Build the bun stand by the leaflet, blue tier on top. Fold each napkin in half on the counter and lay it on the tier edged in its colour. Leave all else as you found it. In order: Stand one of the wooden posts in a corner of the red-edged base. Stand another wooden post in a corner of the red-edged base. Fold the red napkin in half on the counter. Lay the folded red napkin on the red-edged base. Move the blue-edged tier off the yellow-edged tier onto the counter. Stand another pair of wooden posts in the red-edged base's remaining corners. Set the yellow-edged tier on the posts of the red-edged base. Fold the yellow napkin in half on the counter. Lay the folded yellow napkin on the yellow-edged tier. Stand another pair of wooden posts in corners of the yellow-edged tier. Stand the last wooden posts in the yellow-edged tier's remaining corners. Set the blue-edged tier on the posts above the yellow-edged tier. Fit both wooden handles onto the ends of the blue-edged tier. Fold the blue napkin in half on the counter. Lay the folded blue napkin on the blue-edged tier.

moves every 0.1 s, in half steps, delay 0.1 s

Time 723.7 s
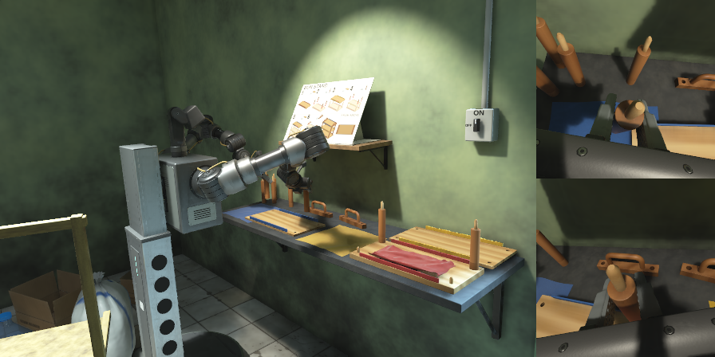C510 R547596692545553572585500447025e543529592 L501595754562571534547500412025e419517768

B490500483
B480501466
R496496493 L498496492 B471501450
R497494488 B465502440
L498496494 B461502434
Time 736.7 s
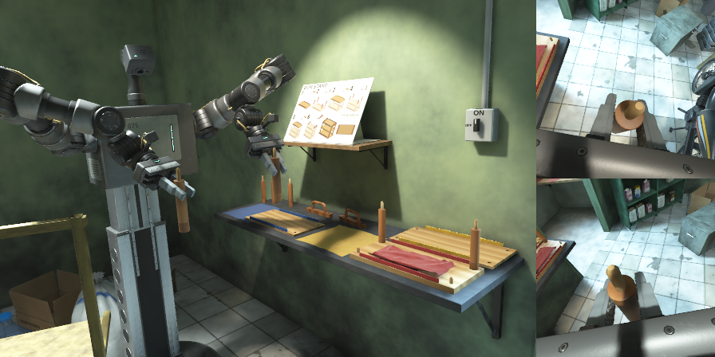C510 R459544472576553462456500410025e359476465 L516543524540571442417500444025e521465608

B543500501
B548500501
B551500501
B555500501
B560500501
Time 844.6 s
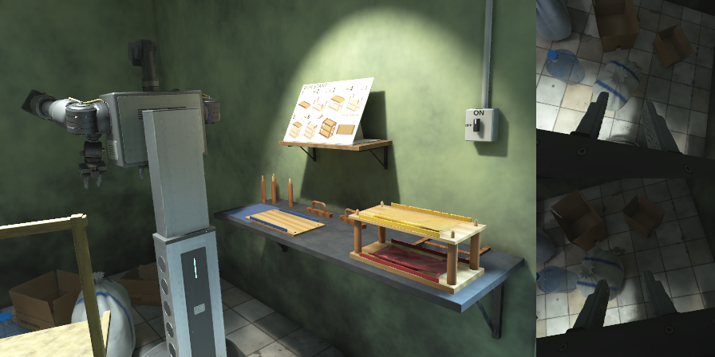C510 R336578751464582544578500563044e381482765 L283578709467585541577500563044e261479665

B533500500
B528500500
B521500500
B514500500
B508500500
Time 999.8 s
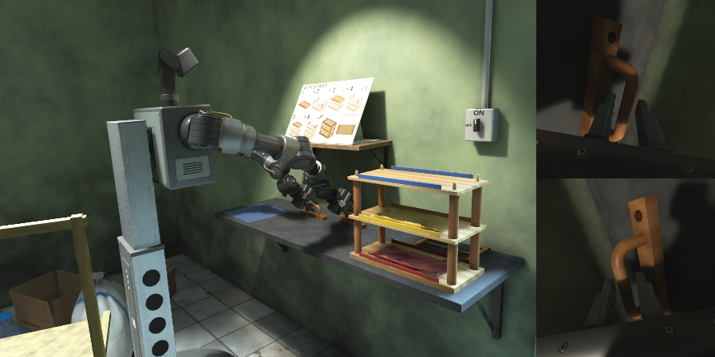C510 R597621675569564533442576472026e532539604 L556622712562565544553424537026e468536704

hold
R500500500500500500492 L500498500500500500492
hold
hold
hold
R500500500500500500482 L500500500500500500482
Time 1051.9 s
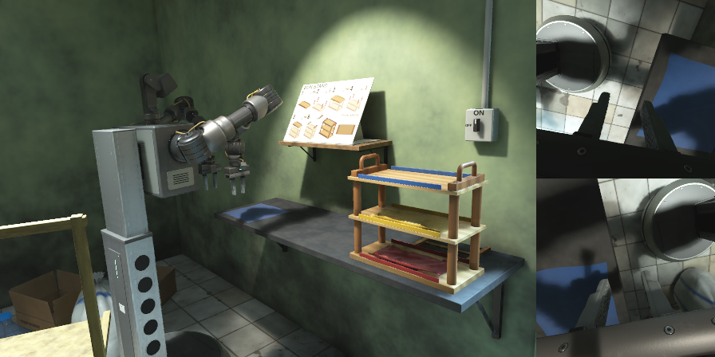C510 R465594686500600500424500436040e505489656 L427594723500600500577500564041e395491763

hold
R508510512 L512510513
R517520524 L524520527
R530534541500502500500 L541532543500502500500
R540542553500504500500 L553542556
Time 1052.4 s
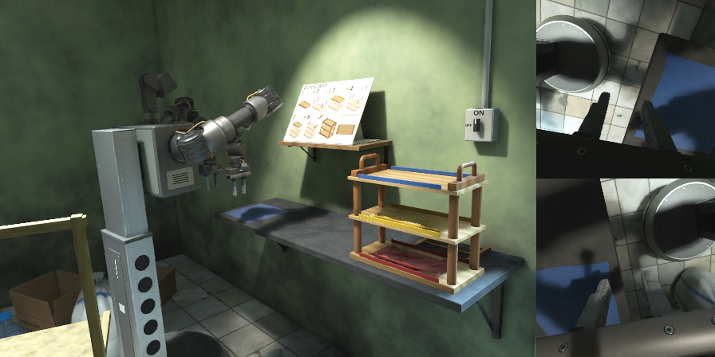C510 R467596690500600500424500436040e506493657 L430596726500600500577500564041e396495765

R543546559 L558546561500504500500
R542546561500502500500 L559546563e517540502
R541544557502504499500 L558544561e520534497
R541544557 L558544561501502498500e523536494
R543546559 L558546561501504498500
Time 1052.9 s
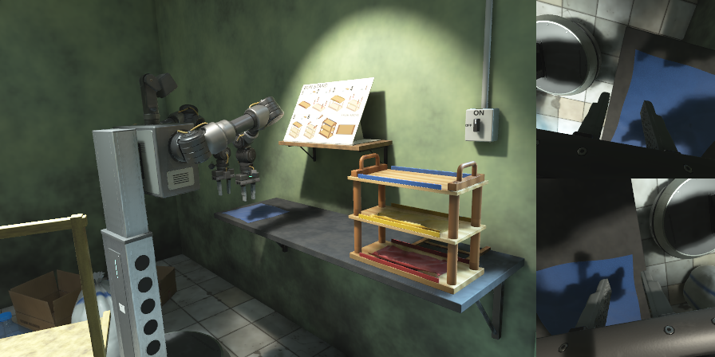C510 R478608704500600500422500438040e505504663 L445608741499600499578501562041e400505765

R542546561500502500500e482538532 L558546561
R541546559500504500500 L561546562499504498500
R541544559e485550527 L560544560
R537542550502502499500e491560521 L552542552e532558481
R532540539502502499500 L544540540502502499500e527554484
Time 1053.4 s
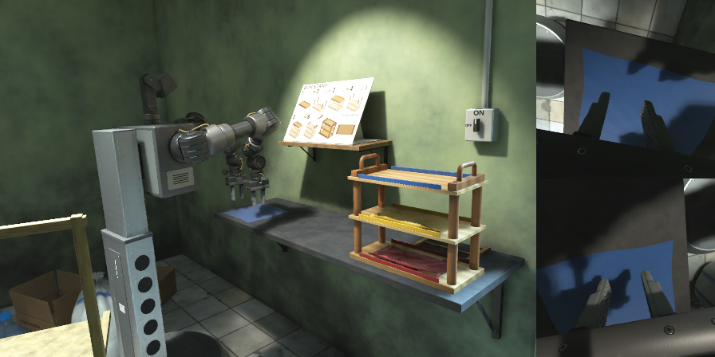C510 R488619719500600499420499440040e501516670 L459619757500600499580501560041e408517761

R526538528 L532538526
R520534519 L524534518
R514526513e497536505 L518526512e513538488
R512518507e504530501 L513520509
R507512502
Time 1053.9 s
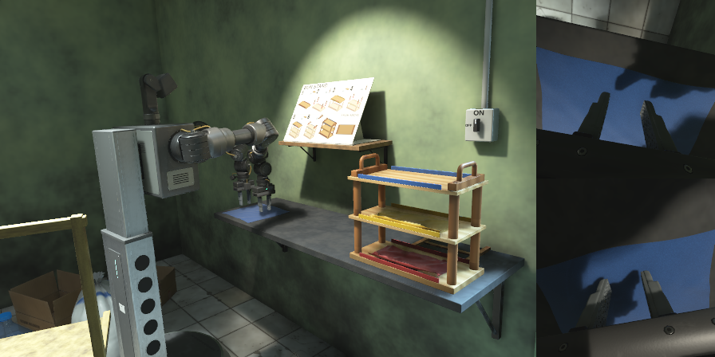C510 R494628725500600500420500440040e500526673 L466628763500600500580501560041e413528758

hold
hold
R498498501
hold
R500502500 L500504500
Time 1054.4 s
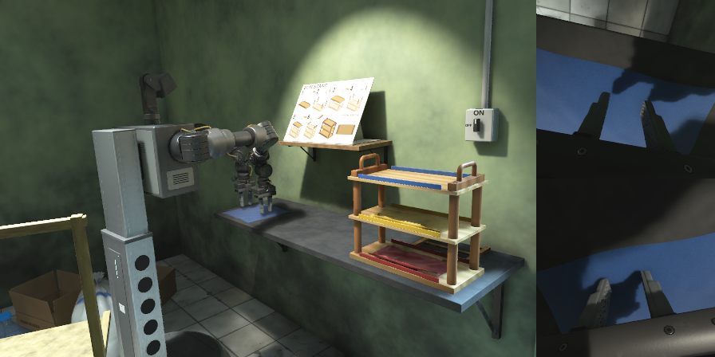C510 R494629725500600500420500440040e500526673 L467628763500600500580500559041e413528757

R500506500 L500506500
R500510500 L500512500
R500514500 L500516500
R500518500 L499518498
R500518500 L500516500
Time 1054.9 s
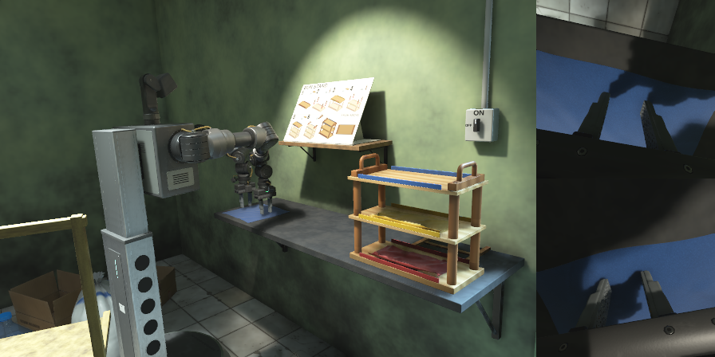C510 R495631725500600500420500440040e499528673 L467631763500600500580500559041e413530757

R500514500 L500512500
R499510498 L500510500
R500508500 L499508498
R500506500 L499506498
L500506500500500500497
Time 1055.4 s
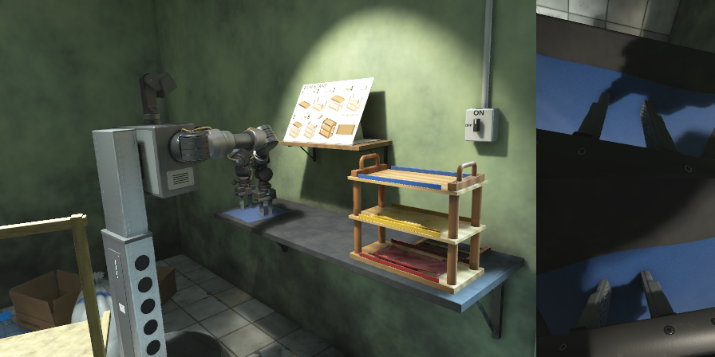C510 R495633725500600500420500440040e499530673 L467633763500600500580500560041e414532756

R500508500 L500506500500500500496
hold
hold
L500506500500500500503
hold
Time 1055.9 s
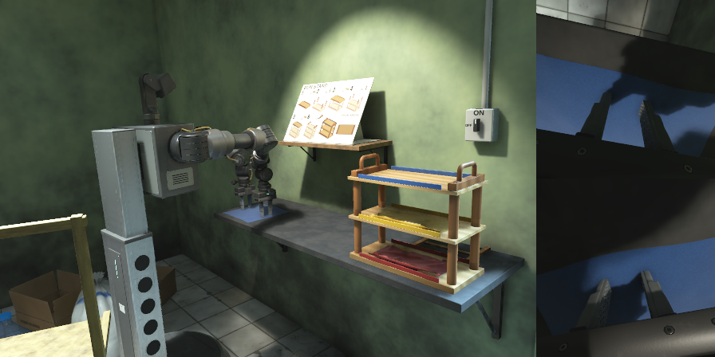C510 R495633725500600500420500440040e499530674 L467633763500600500580500560037e413532756

hold
L500506500
hold
hold
R500508500500500500494 L500506500500500500494
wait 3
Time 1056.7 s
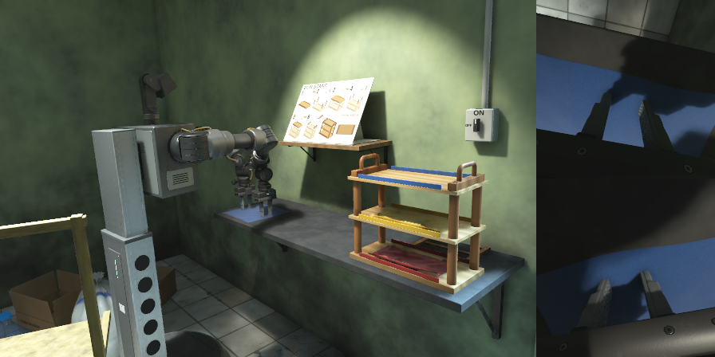C510 R494633725500600500420500440035e499530673 L467633763500600500580500560035e413532756

R500508500
hold
R500508500500500500495 L501506502500500500495
hold
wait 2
R502508501500500500493 L501506502500500500493
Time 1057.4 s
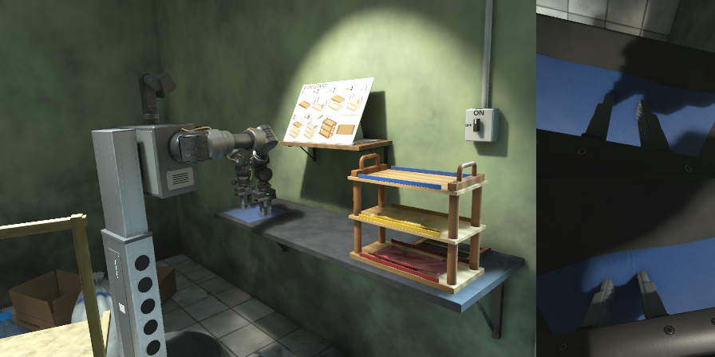C510 R494633725500600500420500440031e499530673 L467633763500600500580500560031e413532757

hold
hold
hold
R502508501500500500494 L502506501500500500494
hold
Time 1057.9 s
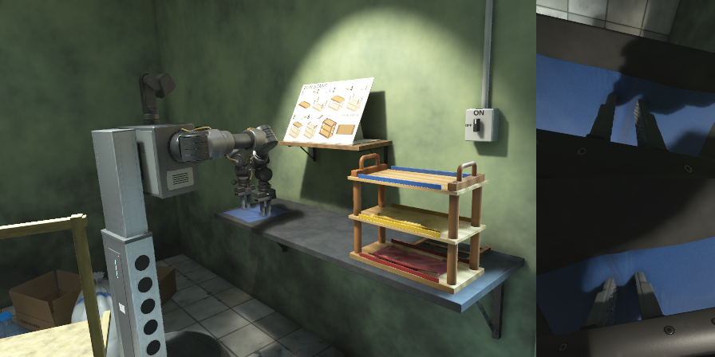C510 R494633725500600500420500440021e499530673 L467633763500600500580500560020e413532757

hold
hold
R501508502500500500494 L501506502500500500495
hold
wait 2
R502508499500500500492 L501506502500500500492
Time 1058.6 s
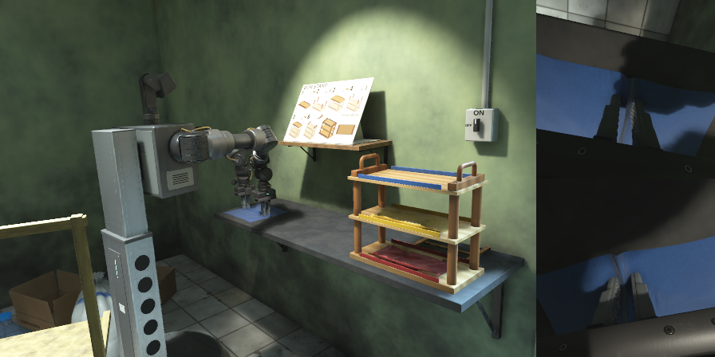C510 R494633725500600500420500440016e499530673 L467633763500600500580500560016e413532757

R502508499500500500492 L501506502500500500492
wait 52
R502506501
L501504502
R502504499500500500495
L501502502500500500495
R502502499
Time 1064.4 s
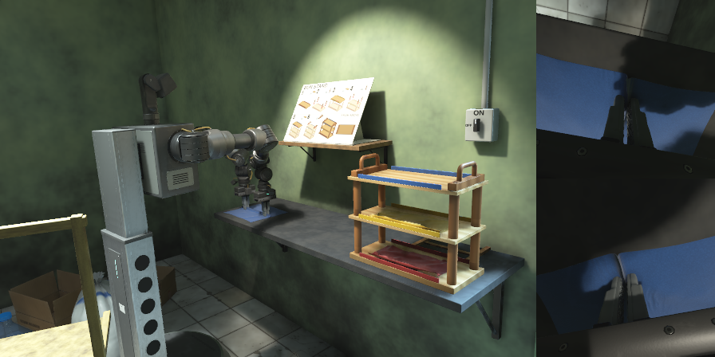C510 R494633725500600500420500440002e499530673 L467633763500600500580500559005e413532757

R500500500 L500500500
R500498500 L500496500
R500494500 L500494500
R500490500 L500490500
R500488500 L500488500
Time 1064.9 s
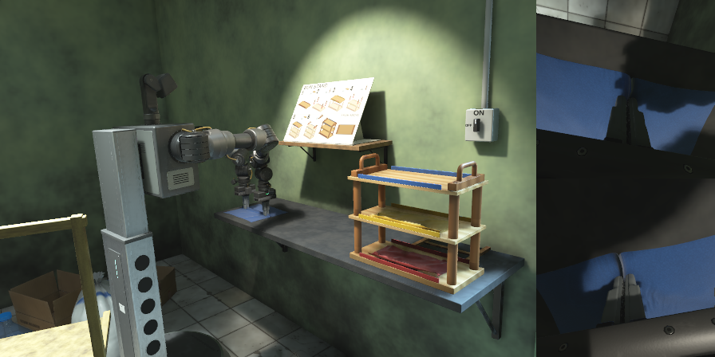C510 R494632725500600500420500440002e499529673 L467632763500600500580500559002e413531757

R500490500 L500490500
R500494500 L500492500
hold
R500498500
hold
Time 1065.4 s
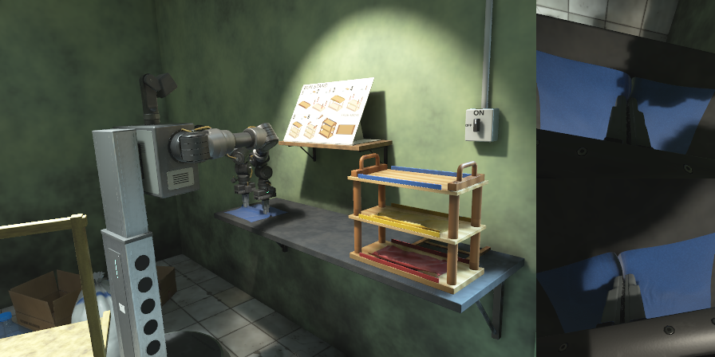C510 R494631726500600500420500440002e500528673 L467631763500600500580500560002e413530757

hold
hold
R500496500 L500494500
R500488500 L500488500
R499480498 L500480500
R499474498501500498500 L500476500
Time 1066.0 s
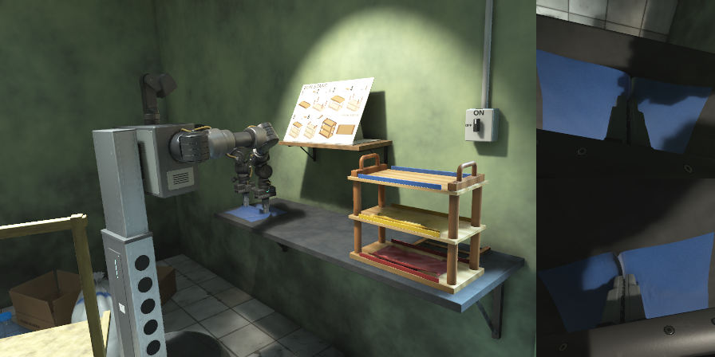C510 R494629725500600500420500440002e500527673 L467629763500600500580500559002e412528758

R500472500 L500472500501500498500
R500472500 L499472498
R500472500 L500472500501500498500
R500472500501500498500 L498472501
R500472500 L498472501
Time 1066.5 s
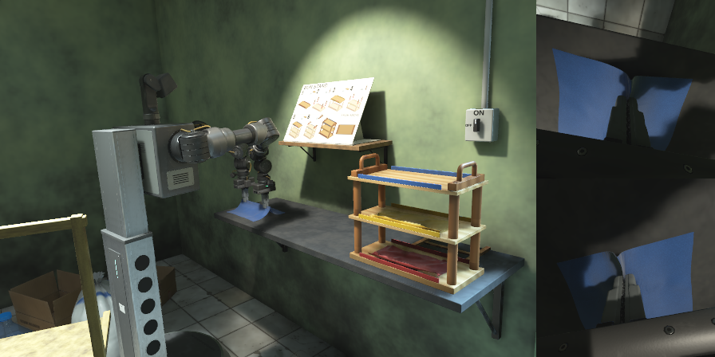C510 R494621725502600502420503440002e501521671 L467621763502600501580498559002e410523760

R500472500 L500472500502500499500
R500472500 L499472498
R499472498501500498500 L500470500501500498500
R500472500e502472493 L500472500501500498500
R500472500501500498500 L500474500501500498500
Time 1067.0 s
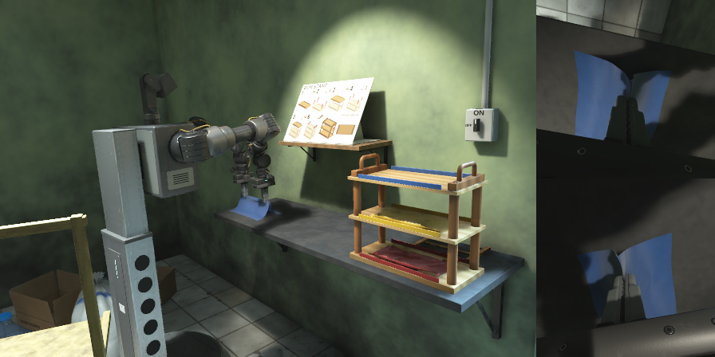C510 R495614725503600503420504440002e502516670 L467614763503600502580496559002e409518761

R500472500501500498500 L500472500501500498500
R500472500501500498500 L500470500503500497500
R500472500503500497500 L500472500503500497500
R498472499 L500474500
R500472500501500498500 L500472500501500498500
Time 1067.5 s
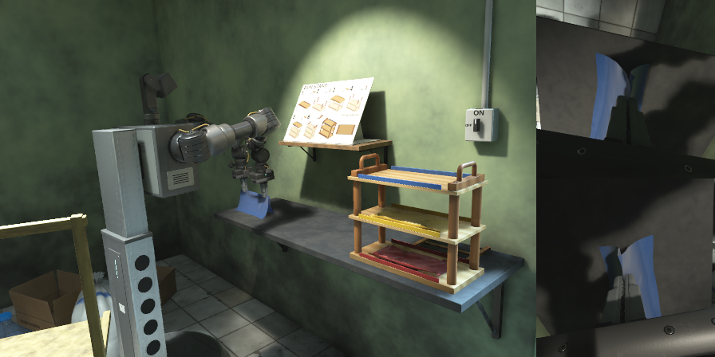C510 R494607725505600505420507440002e502510668 L467607763506600504580493559002e406513762

R500472500501500498500 L500472500501500498500
R500472500501500496500 L500472500501500498500e488476503
R500472500 L500472500501500498500e492474500
R500478500501500498500 L499476498501500498500
R500484500 L500484500
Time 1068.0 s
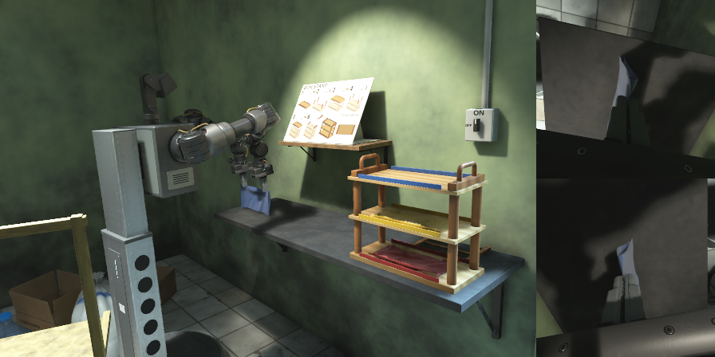C510 R494601726508600506420510440002e502506667 L467600763508600506580490559002e404508763

L500492500
R500496500
hold
hold
hold
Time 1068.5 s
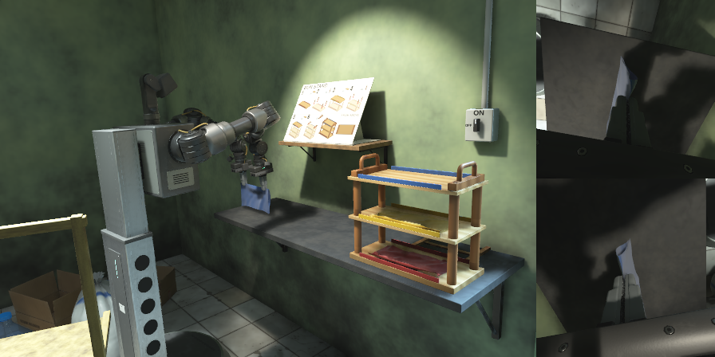C510 R494600726508600506420510440002e502505667 L467599763508600506580490559002e404507763

hold
hold
hold
hold
hold
hold
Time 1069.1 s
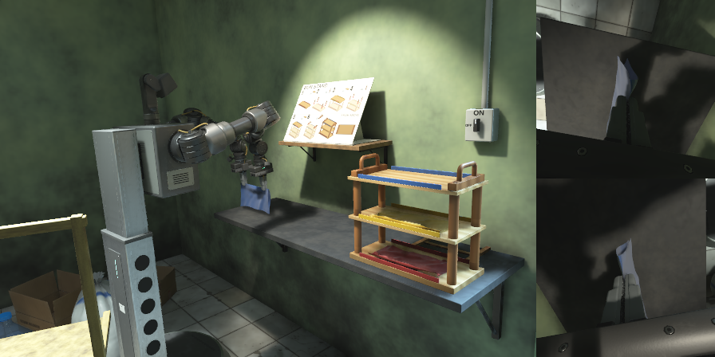C510 R494600726508600506420510440002e502505667 L467600763508600506580490559002e404507763

hold
hold
hold
hold
hold
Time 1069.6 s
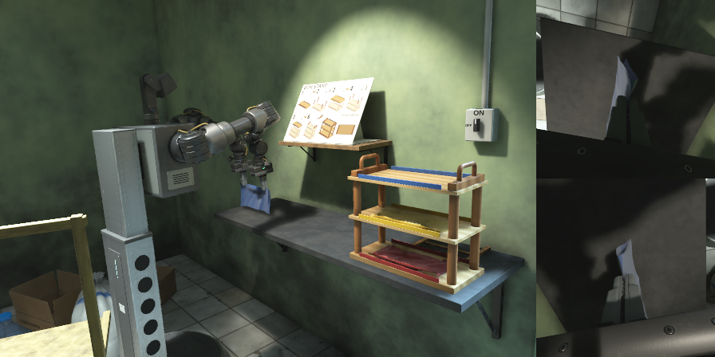C510 R494600726508600506420510440002e502505667 L467600763508600506580490559002e404507763

hold
R500502500502502499500 L500502500502500499500
R502504499 L500504500
R502506499501500498500 L500506500501500498500
R502508499 L502508499
R496510499501500498500 L498510499501500498500
R493512496 L493510496501500498500
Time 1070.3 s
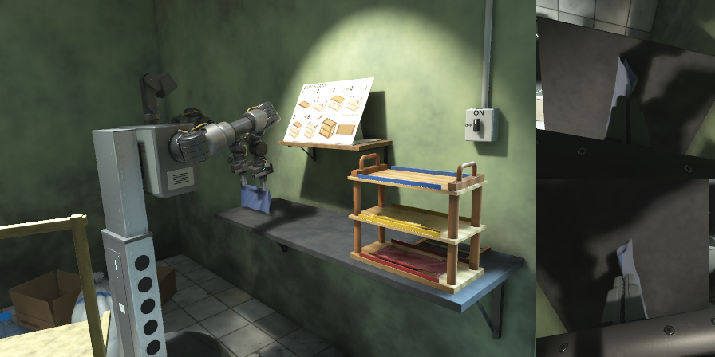C510 R495601725510599507420512441002e502506667 L467601763509599507580488559002e404508763

R487512491501500498500 L487512491501500498500
R482514486501500498500 L482512486501500498500
R481514484 L479514485501500498500
R481516484501500498500 L480514487503500497500
R482516486503500497500e500500500 L482516486503500497500
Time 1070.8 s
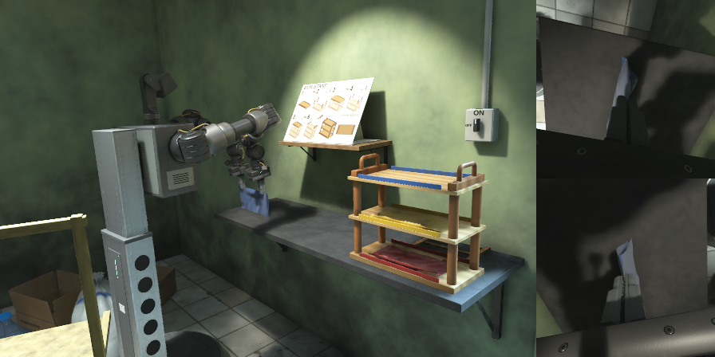C510 R491604723511599508420514441002e503508667 L463604760512599508580486559002e400510766

R482516486503500497500 L484516486503500497500
R482514486503500497500 L482518486501500496500
R482516486503500495500 L482516488503500495500
R482518488503500495500 L482516488
R484518488503500495500 L484518488503500497500
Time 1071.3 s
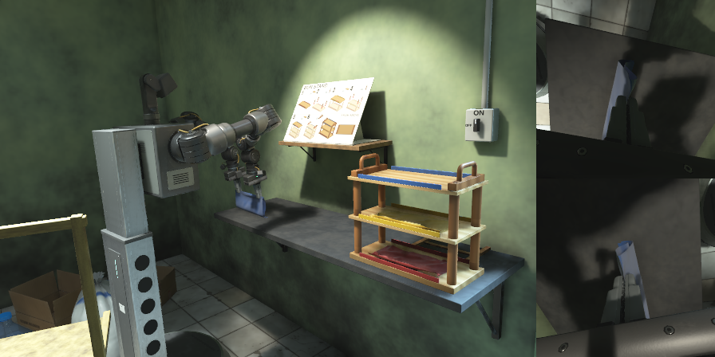C510 R486609720515598511421518442002e503509667 L459609757515598511579481558002e398512769

R484520488503500495500 L484520488503500495500
R484522488503498495500 L484522488505500495500
R485522490505500495500 L485522490503500495500
R485520490 L485522490503500495500
R487522489503500495500 L487522489503500495500
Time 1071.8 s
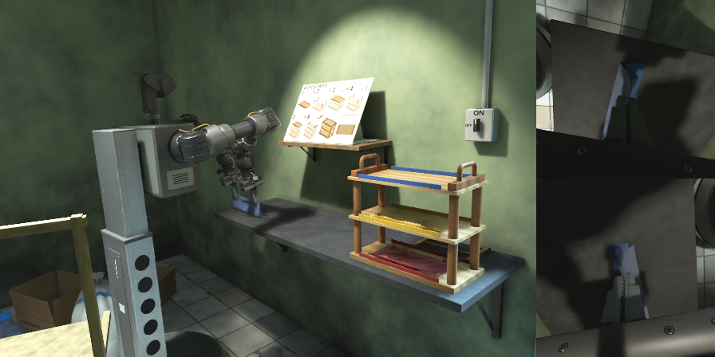C510 R483614717519597514422523442002e502513669 L455614754519597513578477558002e396516771

R486522487503500495500 L486522487505500495500e499510502
R485522490505500495500 L485522490505500495500e499512502
R485522490505500495500 L485522490505500495500e499512502
R487522489505500495500 L487522491505500495500
R487522489505500495500 L487522491505500495500
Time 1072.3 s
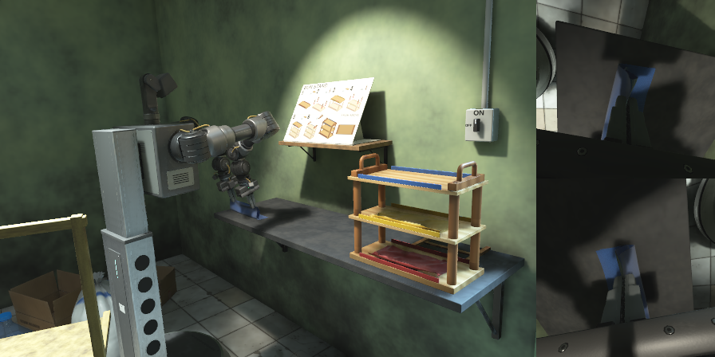C510 R479620714523596517423529443002e500517672 L451620751523596517577471557002e395519771

R487522489505500495500 L487524489505500495500
R487522491504500493500 L487522489505500495500
R487522491504500493500 L487522491504500493500
R487522491505500495500 L487522491504500493500
R487520491505500495500 L487520491505500495500
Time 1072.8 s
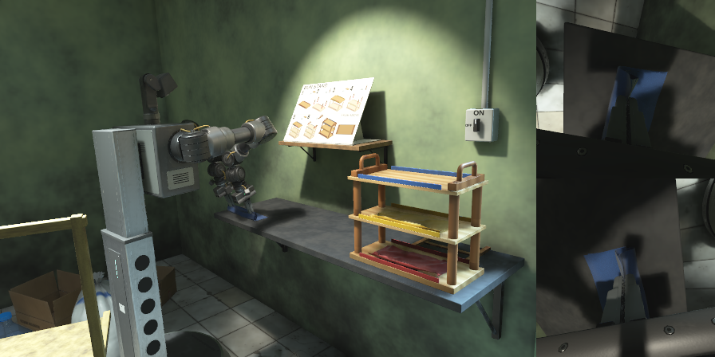C510 R476625712528594521425535444002e497522675 L448625749528594521575465556002e395524772

R489520491505500495500 L489518491503500495500
R492516492503500495500 L490516492503500495500
R492512494503500495500 L492512494503500495500
R492512494503500495500 L492512494503500497500
R492512492e485506514 L492512494503500497500
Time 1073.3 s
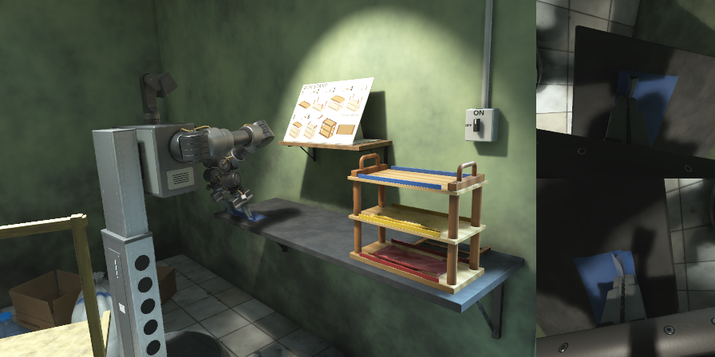C510 R473630710532592524426540445002e494526678 L446629747532592523574460555002e395529772

R495510495501500498500e488506510 L493510496503500497500
R495506497501500498500e492506508 L495506497
Re497506505 L498504499
hold
hold
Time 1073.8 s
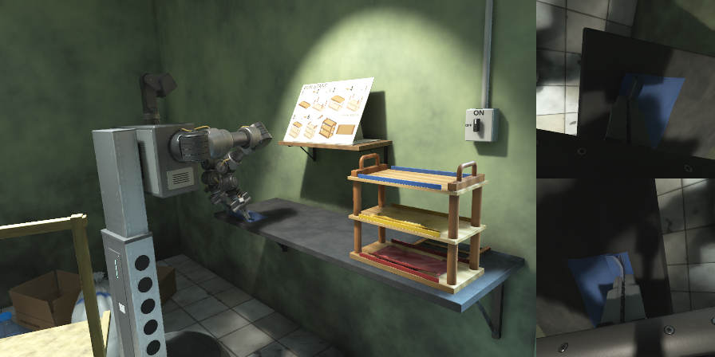C510 R472631709534591525427542446002e492527679 L444631746534591525573458554002e395530772

hold
R498500499502500499500 L498498499501500498500
R495498495501500498500 L495496495
R492496492503500497500 L490496492501500498500
R490494492503500495500 L490494492503500497500
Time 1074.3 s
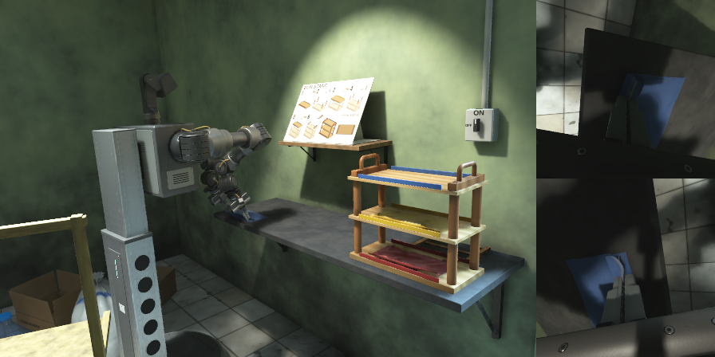C510 R471631708535590526428543446002e491527680 L443631746535590526572457554002e395530772

R490496492 L490496492503500497500
R492496492501500496500 L490498492503500497500
R492500492503500497500 L492500494503500497500
R492502494 L492502494
R492502494501500498500 L492502494501500498500
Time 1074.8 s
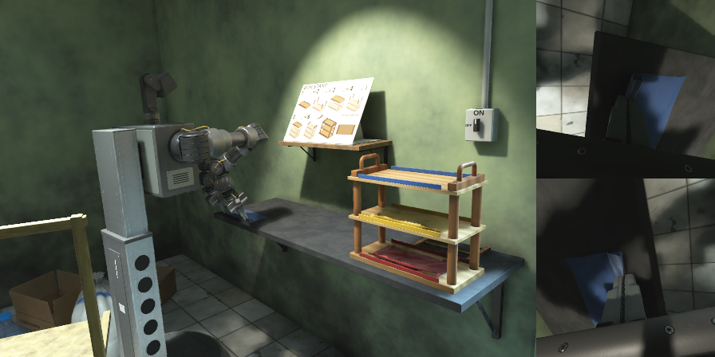C510 R469631706537589528429547447002e487528682 L441631744537588528571453553002e396531771

R492502494501500498500 L492502494501500498500
R495502495501500498500 L495502495501500498500
R497502497501500498500 L495502495501500498500
hold
hold
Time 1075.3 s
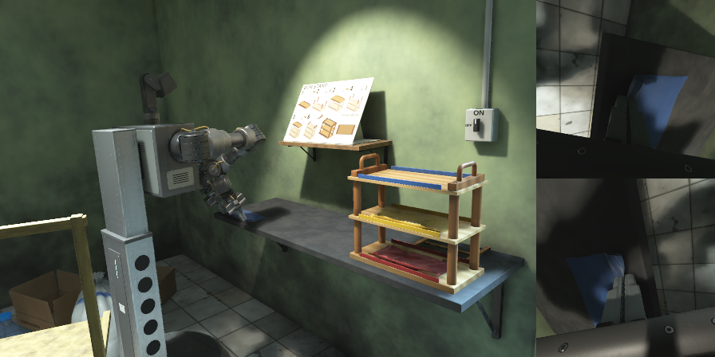C510 R468631705539587529430549448002e485529683 L440631743539587529570451552002e396532771

hold
R498498499500500500511 L500498500500500500511
R495496497500500500515 L498496499500500500515
hold
R498498499 L498498499
hold
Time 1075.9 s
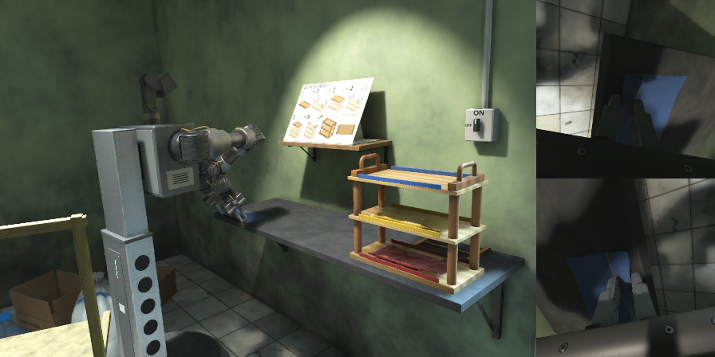C510 R467631705539587529430549448017e484529684 L439631743539587529570451552017e396532771

R499500498500500500503 L499500498500500500503
hold
R498498499500500500504 L498498499500500500504
hold
hold
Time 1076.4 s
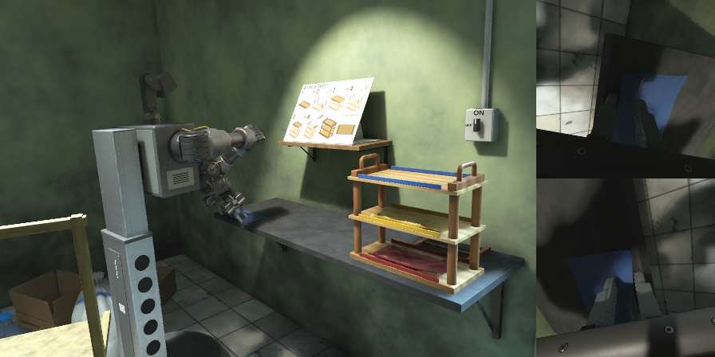C510 R467630705539587529430548448024e484529684 L439630742539587529570451552024e396532771

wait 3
R499496498 L499496498
R498492499500500500503 L497492497500500500503
R495488497 L497488497
R495486497 L495486497
R497488497495500505500 L498488499498500507500
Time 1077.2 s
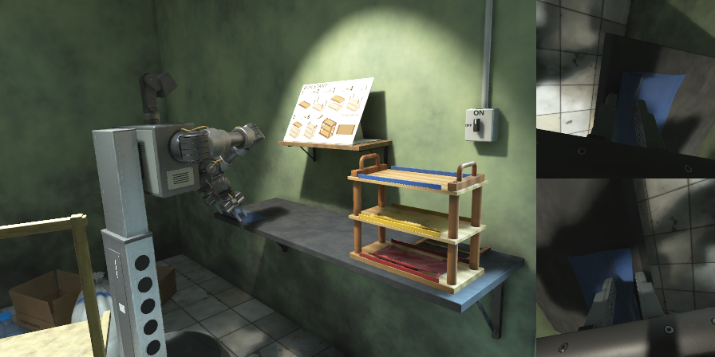C510 R466628704539588529430548447027e484527684 L438628742539588529570452552027e397530771

R499492498491500511500 L498492499491500513505
R502496499485500521500e550482470 L502496499485500521500
R502498501480500526504 L502498501480500526500
R502498501479500529500 L502498501479500529500
R502498501479500529505 L502496501479500529503
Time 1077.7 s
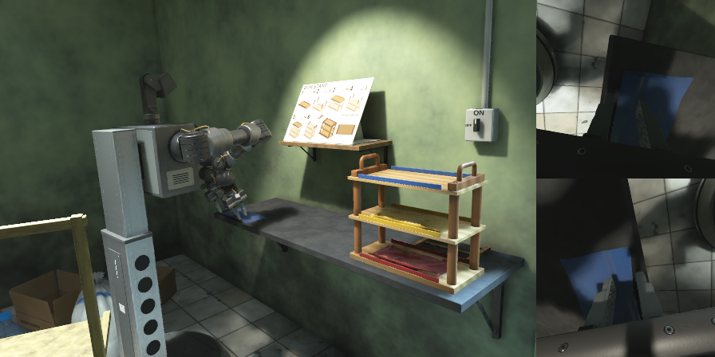C510 R466627704523596516423528443031e495523677 L438627742522596517577472557029e395525772

R502498501479500531500 L502498501479500529500
R502498501479500529500 L502498501478500527500
R502498501484500523500 L501498502482500524500
R501498502488500518500 L500496500488500516500
R500498500 L500498500494500508500
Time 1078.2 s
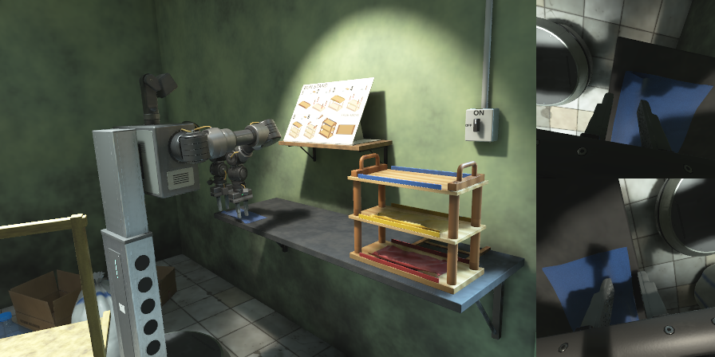C510 R467627705502600501420502440032e503524670 L439627742502600501580498559032e396524771

R500498500497500505500
L500500500
R500500500
hold
R499502498 L500502500
R498506499 L499504498
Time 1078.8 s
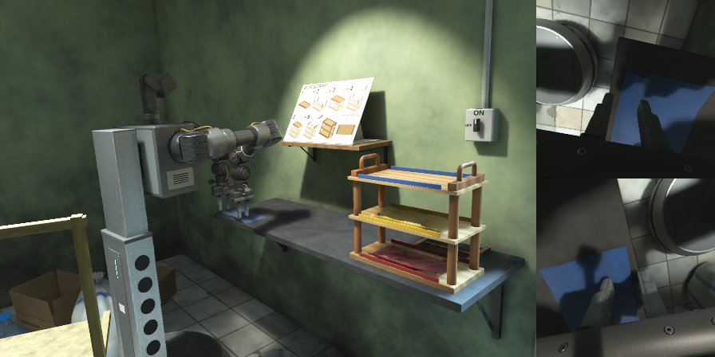C510 R467627705499600500420500440032e504524669 L439627742500600500580500559032e396524771

R498510499500500500497 L499510498500500500497
R498514501 L499514498
R500516500500500500495 L499518498500500500495
R500518500 L499518498
R499516498 L499516498
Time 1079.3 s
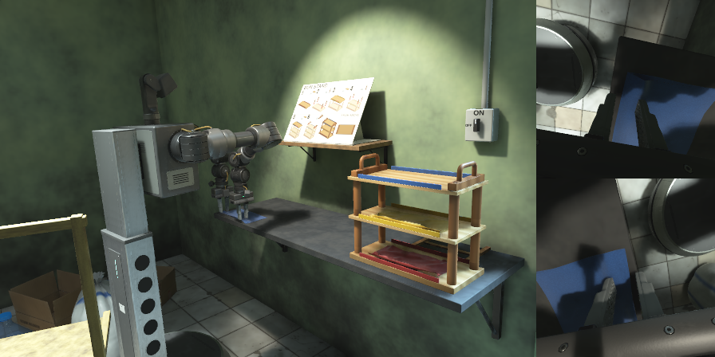C510 R466630705499600500420499440027e503527669 L439630742500600500580500559027e397527771

R498516499 L499514498
R498514499 L499512498
R500512500e495502505 L500512500
R500508500e495498505 L500510500
R500504500e497502505 L500506500
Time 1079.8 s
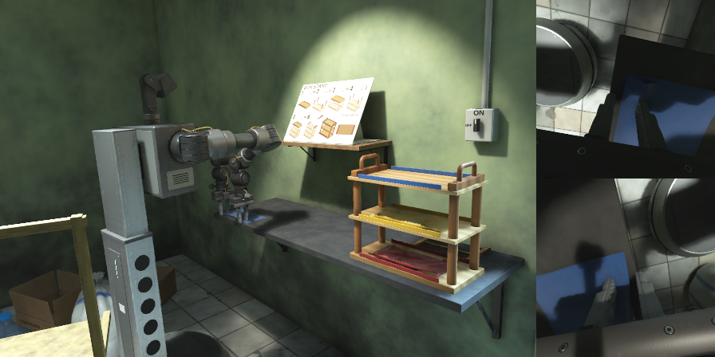C510 R466633705500600500420500440027e503529670 L439633742500600500580500559027e397530771

R500506500 L500504500
R500506500500500500500
hold
hold
R501506502500500500496 L502504501499500502496
